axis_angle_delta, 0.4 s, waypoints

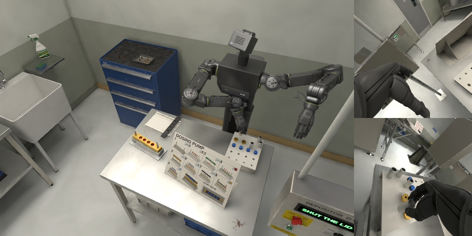R 284 126 1029, -1 -1 -100, 63 78 -1, 15, tips 13 26 104, 20 54 105, 6 53 105, -8 33 50, -18 33 45. L 391 415 1302, 0 0 -100, -100 0 0, 81, tips 13 10 103, 18 -89 104, 3 -90 105, -11 -90 102, -24 -88 86. Base. Camera 1322 306 2197, -58 -38 -72, -50 87 -5

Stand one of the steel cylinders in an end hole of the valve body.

right position: 5.6 -10.1 0.5; rotation: 0.04 0.04 -1.00 4.8; gripper: 0.1; thumb: 0.2 1.4 -0.4; index: -0.1 -0.7 -0.1; middle: 0.0 -0.7 -0.2; ring: 0.0 0.1 -0.2; little: 0.0 0.1 -0.1
left position: 0.0 -0.1 0.0; rotation: 0.97 -0.23 0.05 0.1
base: 0.0 0.0 0.0
